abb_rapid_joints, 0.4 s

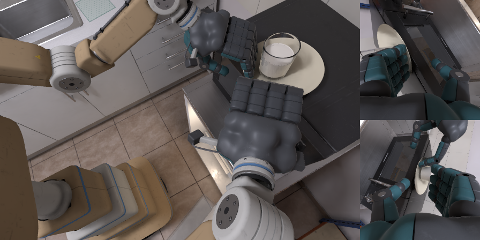R joints 24 20 105 54 -68 -26, 652 -128 1195, 64 63 -43, 31 30 90, 54, tips 0 -42 181, 43 38 183, 14 38 183, -14 38 183, -43 38 183. L joints 42 2 81 26 -82 -26, 713 26 1125, 49 -47 -73, -53 51 -68, 65, tips 0 46 180, 43 -45 184, 14 -45 184, -14 -45 184, -43 -45 184. Torso joints 688. Camera 440 -246 1593, 10 39 -92, 88 -47 -10
T_ROB_R: MoveAbsJ [23.9,20.1,105.1,54.3,-68.3,-25.9], vmax, fine, tool0;
T_ROB_R: g_MoveTo 54.3;
T_ROB_R: Set_thumb [0.0,-42.1,180.7];
T_ROB_R: Set_index [42.7,38.1,183.3];
T_ROB_R: Set_middle [14.2,38.1,183.3];
T_ROB_R: Set_ring [-14.2,38.1,183.3];
T_ROB_R: Set_little [-42.7,38.1,183.3];
T_ROB_L: MoveAbsJ [41.8,1.6,80.9,26.4,-81.8,-26.0], vmax, fine, tool0;
T_ROB_L: g_MoveTo 64.6;
T_ROB_L: Set_thumb [0.0,45.6,180.3];
T_ROB_L: Set_index [42.7,-44.8,183.8];
T_ROB_L: Set_middle [14.2,-44.8,183.8];
T_ROB_L: Set_ring [-14.2,-44.8,183.8];
T_ROB_L: Set_little [-42.7,-44.8,183.8];
Set_torso [687.7];

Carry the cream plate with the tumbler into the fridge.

T_ROB_R: MoveAbsJ [24.0,20.3,104.8,54.5,-68.2,-26.0], vmax, fine, tool0;
T_ROB_R: Set_thumb [0.0,-41.9,180.8];
T_ROB_R: Set_index [42.7,38.3,184.0];
T_ROB_R: Set_middle [14.2,38.3,184.0];
T_ROB_R: Set_ring [-14.2,38.3,184.0];
T_ROB_R: Set_little [-42.7,38.3,184.0];
T_ROB_L: MoveAbsJ [37.8,3.2,87.4,27.7,-85.7,-25.7], vmax, fine, tool0;
T_ROB_L: g_MoveTo 60.6;
T_ROB_L: Set_thumb [0.0,45.9,180.4];
T_ROB_L: Set_index [42.7,-38.2,182.6];
T_ROB_L: Set_middle [14.2,-43.1,183.7];
T_ROB_L: Set_ring [-14.2,-43.1,183.7];
T_ROB_L: Set_little [-42.7,-38.3,182.6];
